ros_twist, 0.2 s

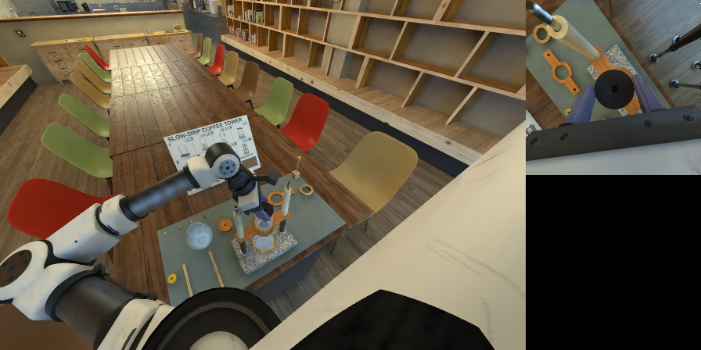R 500 -212 993, -19 -38 -91, -89 45 0, 57. Base. Head -32 46. Camera 238 -42 1465, 59 -37 -72, -53 -85 0

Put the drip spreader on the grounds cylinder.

twist: {linear: {x: 0.000, y: 0.000, z: 0.002}, angular: {x: 0.00, y: 0.00, z: 0.00}}
gripper: {position: 0.069}
cmd_vel: {linear: {x: 0.000, y: 0.000}, angular: {z: 0.00}}
head: {pan: 0.00, tilt: 0.00}
